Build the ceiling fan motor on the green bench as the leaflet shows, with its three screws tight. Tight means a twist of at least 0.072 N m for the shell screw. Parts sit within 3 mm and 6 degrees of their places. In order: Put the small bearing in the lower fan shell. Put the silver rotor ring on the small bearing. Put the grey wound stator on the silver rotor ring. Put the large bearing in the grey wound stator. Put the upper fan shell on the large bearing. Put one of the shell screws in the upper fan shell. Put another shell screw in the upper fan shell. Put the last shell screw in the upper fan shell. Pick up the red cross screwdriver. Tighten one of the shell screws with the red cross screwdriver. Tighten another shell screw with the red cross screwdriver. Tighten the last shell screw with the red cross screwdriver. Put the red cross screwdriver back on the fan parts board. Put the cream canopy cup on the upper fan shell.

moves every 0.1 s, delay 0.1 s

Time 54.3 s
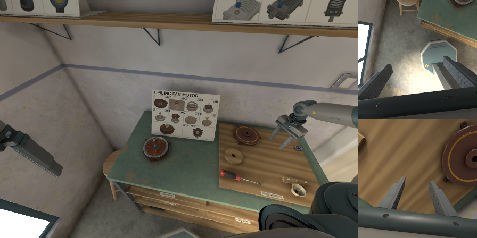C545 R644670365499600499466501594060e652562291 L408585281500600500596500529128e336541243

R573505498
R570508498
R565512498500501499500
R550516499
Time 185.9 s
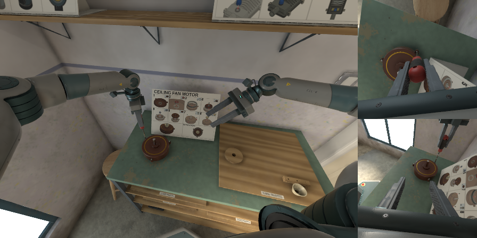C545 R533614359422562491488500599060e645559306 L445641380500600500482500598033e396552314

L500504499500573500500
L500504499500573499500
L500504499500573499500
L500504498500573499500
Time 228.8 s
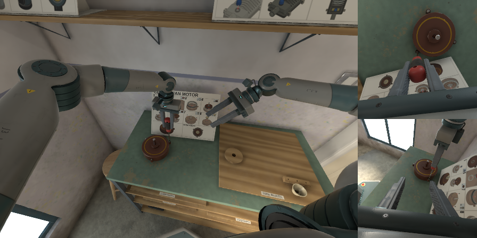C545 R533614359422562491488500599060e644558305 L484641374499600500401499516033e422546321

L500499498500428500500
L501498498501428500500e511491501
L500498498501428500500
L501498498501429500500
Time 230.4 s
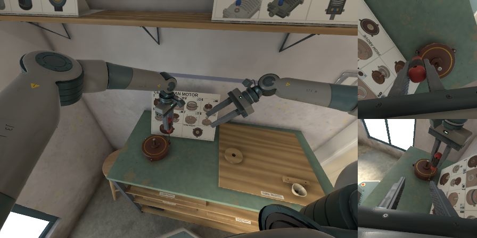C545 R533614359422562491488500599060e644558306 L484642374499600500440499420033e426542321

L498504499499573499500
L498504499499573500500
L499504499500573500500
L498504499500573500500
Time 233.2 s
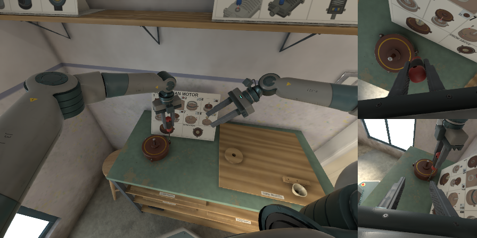C545 R533614359422562491488500599060e644558305 L484641374500600500586500551033e420553321

L497499499500428500500
L498499498501428500500e503494500
L499498497501428500500
L499498497501428500500
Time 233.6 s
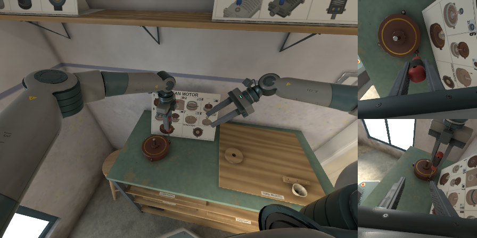C545 R533614359422562491488500599060e644558305 L484641374500600500511500599033e421551321

L498499497500428500500
L499499497500429500500
L499499497501429500500e505493500
L500499497501429500500
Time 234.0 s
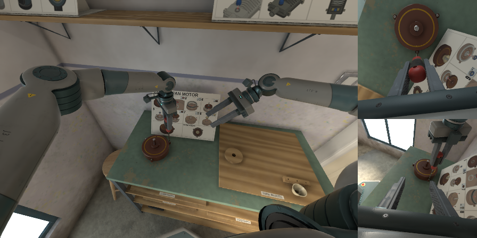C545 R533614359422562491488500599060e644558305 L483641374500600500444500583033e421549321

L500498497501428500500
L500498497500428500500e508491500
L500498498500428500500
L500499498500428500500
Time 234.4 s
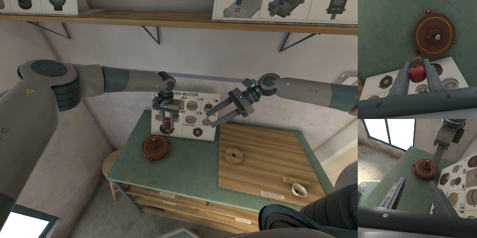C545 R533614359422562491488500599060e644558305 L484641374500600500401500516033e422546321

L500499498501428500500
L500499498501428500500
L501498498501428500500
L501499498500429500500
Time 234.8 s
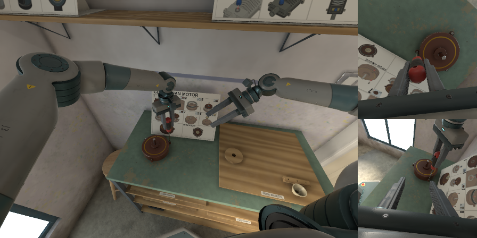C545 R533614359422562491488500599060e644558305 L484641373500600500421500439033e424542320

L501499499500432500500e513491500
L500502499500451500500
L500506499
L499506498500490500500
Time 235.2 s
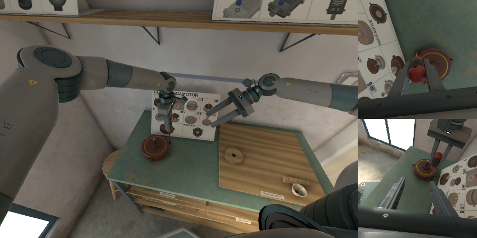C545 R533614359422562491488500599060e644558305 L484641374500600500478500402033e427539320

hold
hold
hold
L499504498499523500500
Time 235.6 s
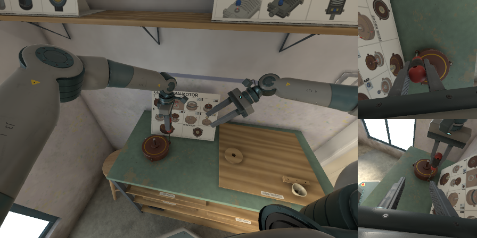C545 R533614359422562491488500599060e644558306 L484642374499600500483500401033e428539321

L499504498499546500500
L498504498500564500500
L498504498500570499500
L497504498500572499500
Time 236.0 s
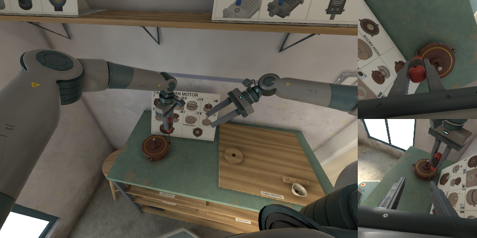C545 R533614359422562491488500599060e644558306 L484642374499600500440499420033e427541321

L497504498499571499500
L498504499500564499500
L498504499500556500500
L499504499500549500500
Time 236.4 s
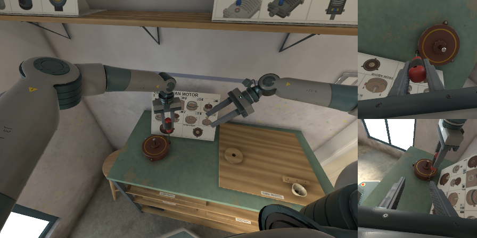C545 R533614359422562491488500599060e644558306 L484642374499600500401499483033e424545321

L498504499500546500500
L498504499500544499500
L498504499500544499500
L498504499500544499500
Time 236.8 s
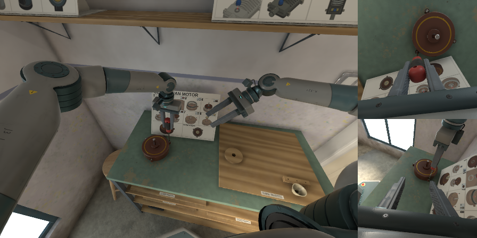C545 R533614359422562491488500599060e644558306 L483642374499600500406499534033e423547321

L499504500500544499500e501507501
L499504500500544500500e500508500
L499504500500544500500e502508501
L499504499500544500500
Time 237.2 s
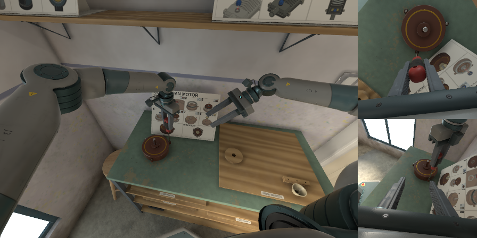C545 R533614359422562491488500599060e644558306 L483642374499600500433499574033e422548321

L499504499500544499500
L499504499500544499500
L499504499500544499500
L500504499500544499500
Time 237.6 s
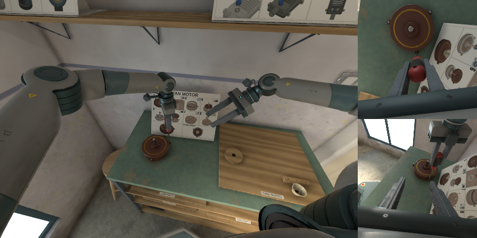C545 R533614359422562491488500599060e644558306 L483642374499600500475500597033e421550321

L500504499500545500500
L500504499500545500500
L500504499499544500500
L500504499499536499500
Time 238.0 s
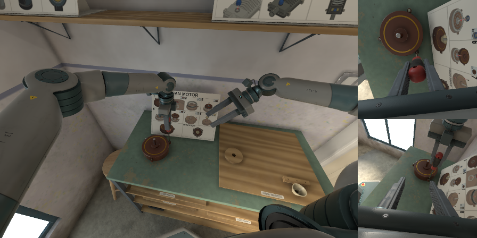C545 R533614359422562491488500599060e644558306 L484642375499600500523500597033e421551321

L499499499500488500500
L499499498
L499499498501476500500
hold
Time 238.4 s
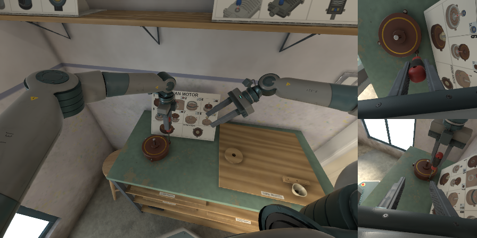C545 R533614359422562491488500599060e644558306 L484642375499600500523500597033e421552321

hold
hold
L499499499500504500500
L499497499500507500500
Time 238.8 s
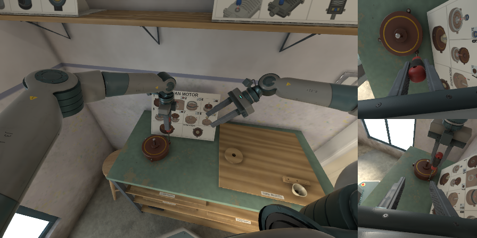C545 R533614359422562491488500599060e644558305 L484642374499600500519500598033e421551321

L499492499500507500500
L500486498
L501480497500502498500
L505477496499500494500
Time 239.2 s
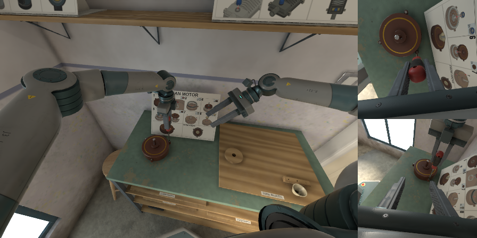C545 R533614359422562491488500599060e644558305 L484639374499600500526500597033e421551321

L511477493498499489500
R499500498 L519478489496499483500
R499505497500504500500 L530479484495498479500
R498511496500508500500 L538480480494498477500
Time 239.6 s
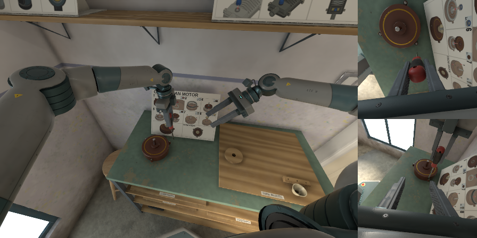C545 R533614359422562491488500599060e644558305 L488632372512599498525499597033e416549320

R499519494500513500500 L544482477494498477500
R500525492500517500500 L546485475494498477500
R500528491500520500500 L545488476494498476500e489527497
R499527491501520500500 L542492478495498477500
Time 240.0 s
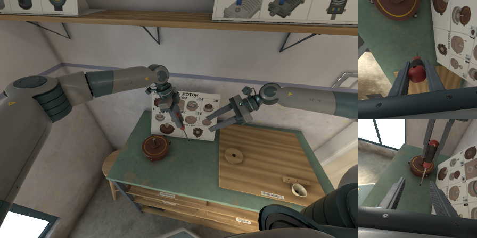C545 R533621358422562502503500600060e647559301 L502627365537593491523500597033e411554319

R498522492500517500500 L537500482496498482500
R497517494500512500500 L533508485497499487500
R492514498500507500500 L528516489
R485516501 L522518492
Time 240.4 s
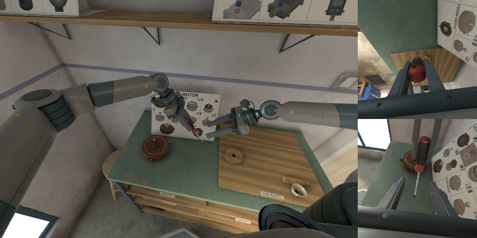C545 R532629356423562516521500598060e649560297 L515628360554583488521501598033e409564318

R477518503 L513513495
R473521504 L505507497
R473519503
R477515503
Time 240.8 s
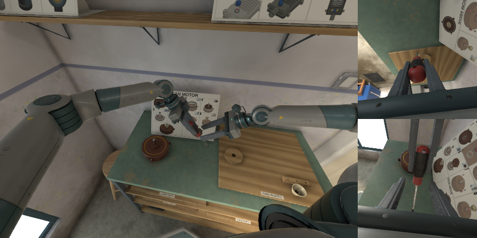C545 R525636357424562517523500597060e645562303 L519633359555582488521501598033e411568318

R486509501
hold
hold
hold
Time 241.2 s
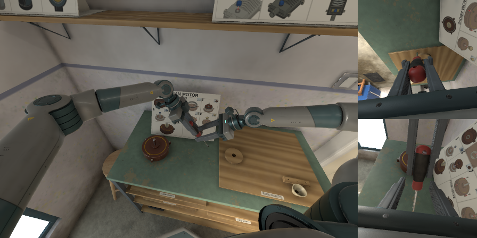C545 R521639358424562518523500597060e642564309 L519633359555582488521501598033e412568318

hold
hold
hold
hold
R498499497
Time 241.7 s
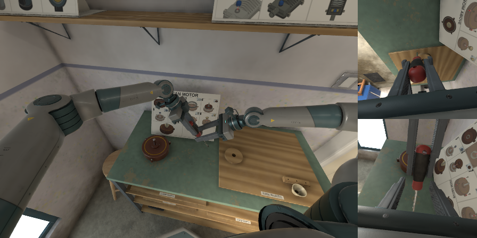C545 R521639358424562518523500597060e642564309 L519633359555582488521501598033e412568318

hold
hold
hold
hold
R499499498500500500460
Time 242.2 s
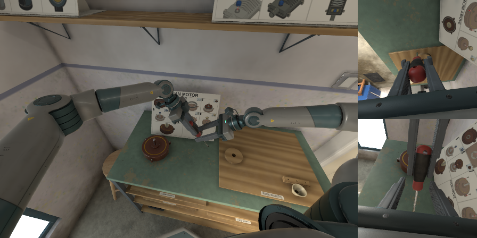C545 R521639358424562518523500597060e642565309 L519633359555582488521501598033e412568318

R499498498500500500460
R499498499500500500460
R498498498500500500490
R498499498500500500490
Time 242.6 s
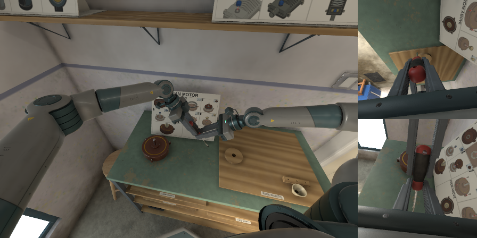C545 R521639358424562518523500597026e642564309 L519632358555582487521501598033e412568318

R498499498500500500490
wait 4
L500499498500499500527
hold
hold
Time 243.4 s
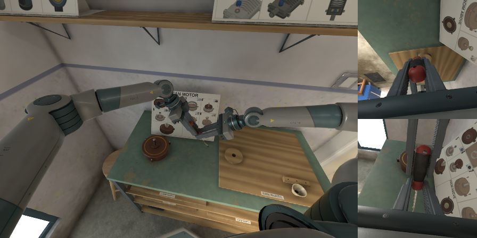C545 R521639358424562518523501597026e642565309 L519632359555582487521501598050e412568318

hold
L495494499
L489485501
L480471503
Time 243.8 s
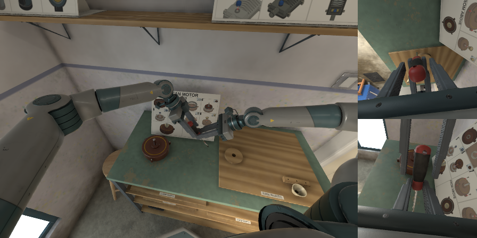C545 R521639358424562518523501597026e642565309 L519632358555582488520501598060e412568318

L471459505
L462456499
L454463485
R504502494500500498500 L449476470
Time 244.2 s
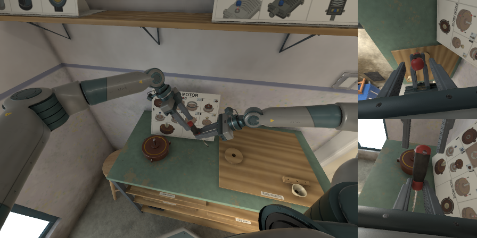C545 R521639358424562518523501597026e642565309 L509620360555582488520501598060e405562317

R513508488499501494500 L447486459e442490474
R526516479498501488500e508496488 L447493453e440494470
R538524471496502483500e510496484 L447496450e443496465
R547530464495502479500e511494482 L447496450500501500500e444498463
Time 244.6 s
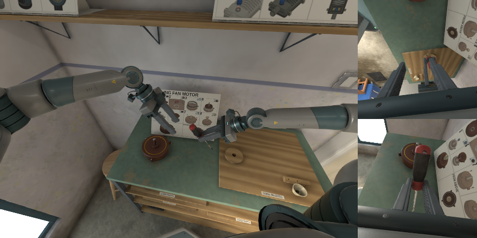C545 R528643353431570517524500597026e645563305 L490615346556582489520500598060e382556306

R553534461494502476500 L447497450e446499460
R555535460494502475500 L447497450e448500457
R556535459494501475500 L447498450e450500454
R556535459494501477500 L446498450e452501450
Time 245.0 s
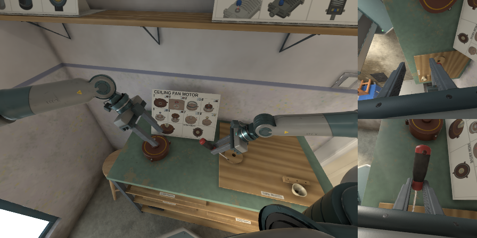C545 R543653342449585514526500597026e648562300 L475614332556582489520499598060e368556296

R557535458494501478500 L447498450e454501447
R556536459494502479500 L448498451e458502446
R554538460494502478500 L450497453e461501444
R547537465494502477500 L455498459e468501449
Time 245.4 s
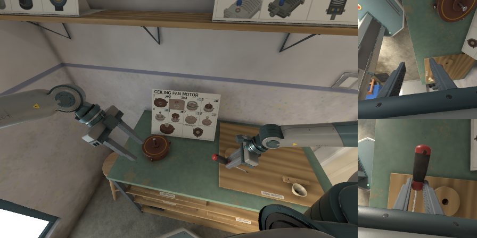C545 R562665329471595508527500596026e651562294 L458613317556582489520499598060e352556279

R537535473493501477500 L464498467
R525530483494501480500 L476499477
R514526491496501485500 L487500488
R507519496
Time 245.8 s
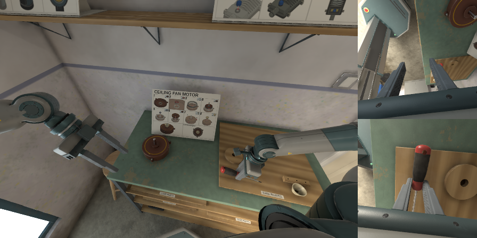C545 R574677321495600501529500596026e649565299 L447613307556582489520500598060e343556264

R502511497499500496500
R501504498 L500499497
hold
hold
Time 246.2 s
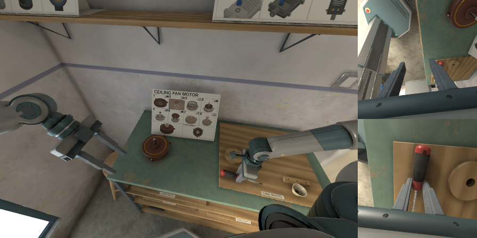C545 R575681320500600500529500596026e645568304 L446613306555582488521500598060e342556262

hold
hold
hold
L500500499
R501498499 L500500500
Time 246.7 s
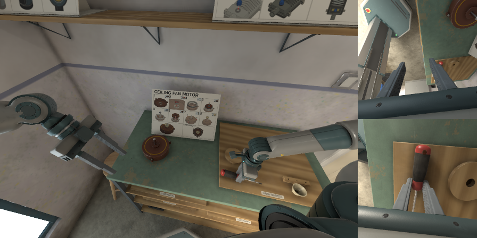C545 R575681320500600500529500596026e645568304 L446613306555582488521500598060e342556262

hold
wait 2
L500499498
R499501499
R499503499
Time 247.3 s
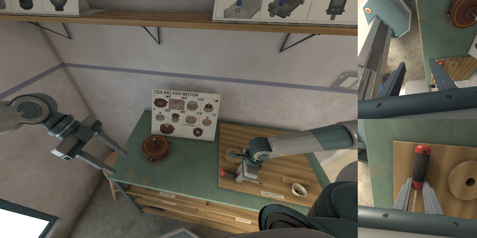C545 R575680320500600500529500596026e645568304 L447613307555582488521500598060e342556262

R500504499
R500504499
hold
R500499499
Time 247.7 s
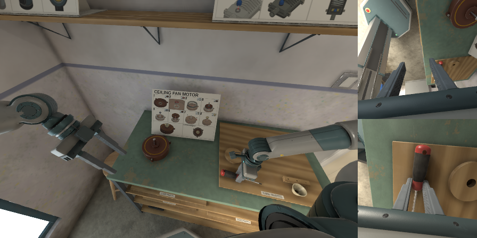C545 R575682321500600500529500596026e645569304 L447613307555582488521500598060e342556262

hold
hold
hold
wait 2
R500498499500500500540
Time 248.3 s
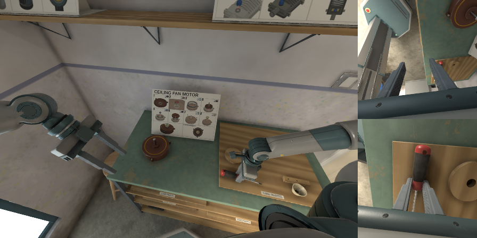C545 R575682321500600500529500596026e645569305 L447613307555582488521500598060e342556262

R500497499500500500540
R500496499500500500540
R499494499500500500515
R499484499
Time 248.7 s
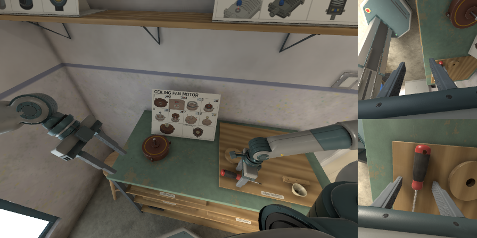C545 R575681321500600500529500596080e645568304 L447613307555582488521500598060e342556262

R500474499500499500500
R503470498501494500500
R508472497501487500500
R515478495500481500500
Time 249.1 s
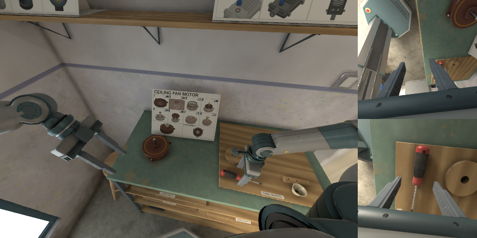C545 R576672320500600500524500597080e648565299 L447613307555582488521500598060e342556262

R522483493500477500500
R530488491500476500500
R538491489500475500500
R547493487500475499500
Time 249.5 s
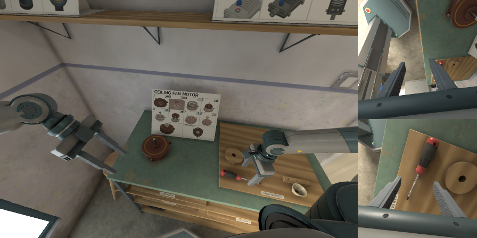C545 R585668318499600500497500600080e654561287 L447613307555582488521500598060e342556262

R554494485500475499500
R556496485500475499500e515485439
R555497485500474500500e512488442
R551499486500474500500
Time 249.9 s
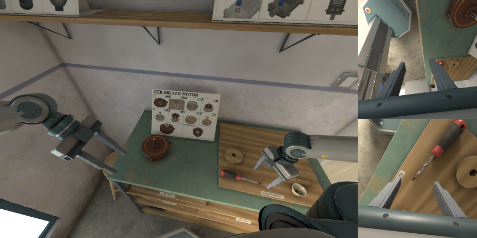C545 R600666314500600500473500596080e658557272 L447613307555582488521500598060e342556263

R550499486500474500500
R553500486501475499500
R557500484500475499500
R556502484500475499500e500484465
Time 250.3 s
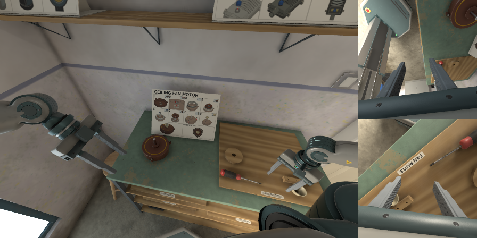C545 R617667310500600500446500584080e660553255 L446613307555582488521500598060e342556263

R552503485500474500500e499486472
R544505488500474500500e499490481
R536507490500475500500
R527509492500475499500
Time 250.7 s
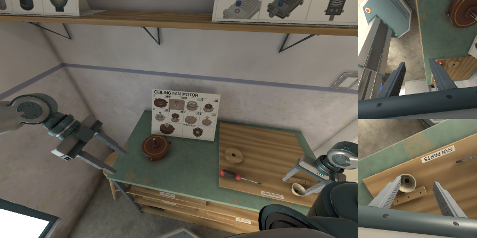C545 R634668306499600500424499565080e660548245 L446613307555582488521500598060e342556263

R519510494501477499500
R511509495501480499500
R506508497500485500500
R502504498500491500500
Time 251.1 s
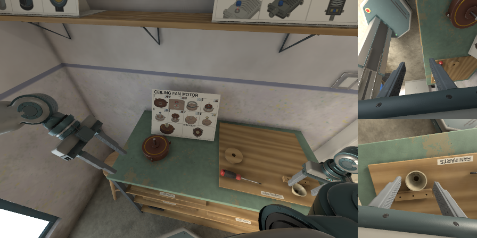C545 R640672304500600500410499544080e660546245 L446613307555582488521500598060e342556263

hold
hold
hold
R499507499
R499514498
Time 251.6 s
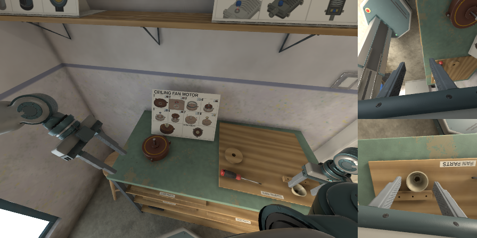C545 R640673304499600500408499539080e660546246 L446613307555582488521500598060e342556263

R500519498e501510512
R500518499
R500512499
hold
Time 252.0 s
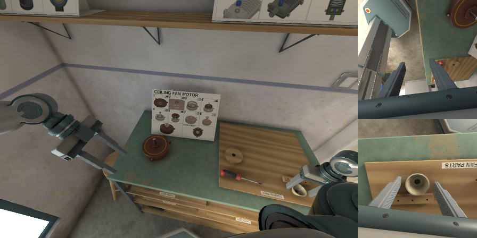C545 R641678304499600500408499539080e660548249 L446613307555582488520500598060e342556263

hold
hold
hold
hold
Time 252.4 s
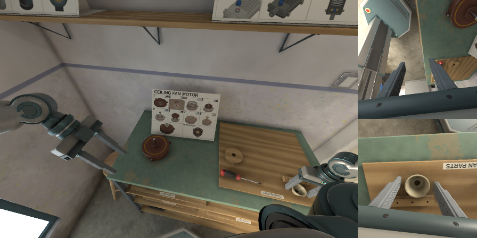C545 R640680304499600500408499539080e660549250 L446613307555582488521500598060e342556263

R499499499500500499460
R499499499500500499460
R499499499500500500460
R500499499500500500490
R499492499500500500490
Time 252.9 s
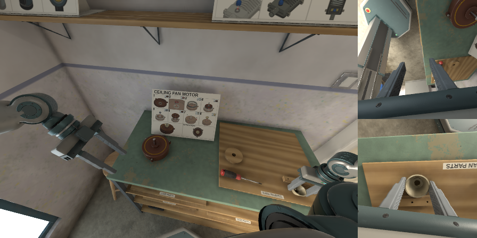C545 R640680304500600500408500539056e660549251 L446613307555582488521500598060e342556263

R498480499500501500490
R492466501500503500500
R481453505500506500500e499489478
R467451511500508500500e499495488
